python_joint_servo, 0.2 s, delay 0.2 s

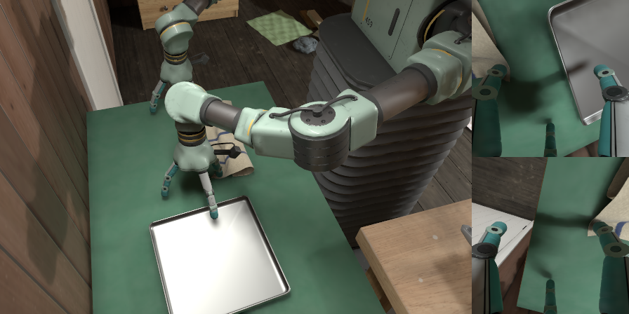R joints 79 24 -90 76 -136 102 121, 592 -155 21, 6 -7 -100, 17 98 -6, 142, tips 0 -82 146, 70 40 147, -70 41 147. L joints 84 24 -98 75 -136 107 124, 583 195 27, 1 23 -97, -27 94 22, 142, tips 0 82 147, 72 -41 146, -71 -41 147. Torso joints 375. Base. Camera 613 714 753, -14 -63 -76, -98 22 0
right.servo_j([1.381, 0.421, -1.563, 1.324, -2.372, 1.779, 2.113])
right.gripper.move(0.142)
right.move_thumb(0.000, -0.082, 0.146)
right.move_index(0.070, 0.040, 0.147)
right.move_middle(-0.070, 0.041, 0.147)
left.servo_j([1.465, 0.412, -1.715, 1.304, -2.365, 1.868, 2.166])
left.gripper.move(0.142)
left.move_thumb(0.000, 0.082, 0.147)
left.move_index(0.072, -0.041, 0.146)
left.move_middle(-0.071, -0.041, 0.147)
torso.move(0.375)
base.move(0.000, 0.000, 0.000)

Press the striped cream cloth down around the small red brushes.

right.servo_j([1.380, 0.420, -1.568, 1.327, -2.383, 1.776, 2.118])
right.gripper.move(0.132)
right.move_index(0.065, 0.035, 0.149)
right.move_middle(-0.070, 0.040, 0.147)
left.servo_j([1.464, 0.411, -1.720, 1.307, -2.376, 1.865, 2.173])
left.gripper.move(0.134)
left.move_index(0.065, -0.036, 0.149)
left.move_middle(-0.071, -0.040, 0.147)
